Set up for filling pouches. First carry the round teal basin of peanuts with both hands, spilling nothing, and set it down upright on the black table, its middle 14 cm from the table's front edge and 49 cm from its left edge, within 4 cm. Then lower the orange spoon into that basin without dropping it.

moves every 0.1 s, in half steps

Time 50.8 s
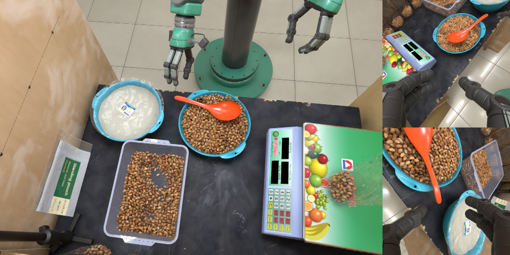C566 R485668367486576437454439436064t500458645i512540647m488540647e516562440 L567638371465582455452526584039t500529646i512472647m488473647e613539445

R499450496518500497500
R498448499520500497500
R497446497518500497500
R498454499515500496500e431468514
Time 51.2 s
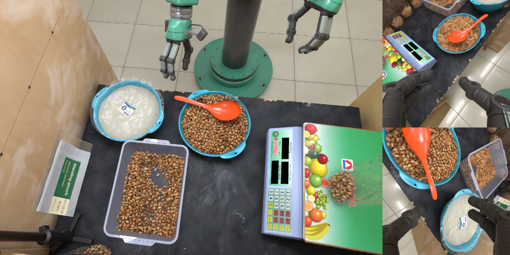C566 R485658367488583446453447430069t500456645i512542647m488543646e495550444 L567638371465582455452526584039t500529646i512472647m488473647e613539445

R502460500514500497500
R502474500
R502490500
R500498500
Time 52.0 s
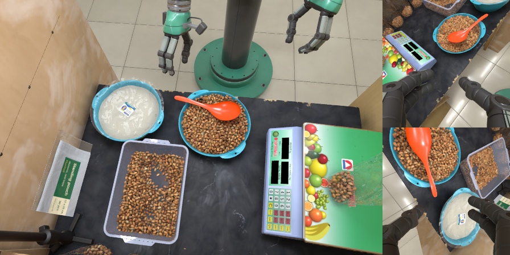C566 R485651367489587452452453426069t500456645i512542647m488543646e489546445 L567638371465582455452526584039t500529646i512472647m488473647e613539445

hold
hold
hold
hold
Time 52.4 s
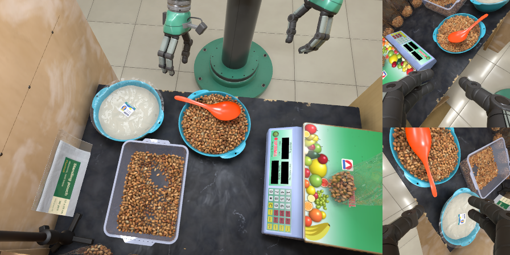C566 R485651367489587452452453426069t500456645i512542647m488543646e489546445 L567638371465582455452526584039t500529646i512472647m488473647e613539445

done
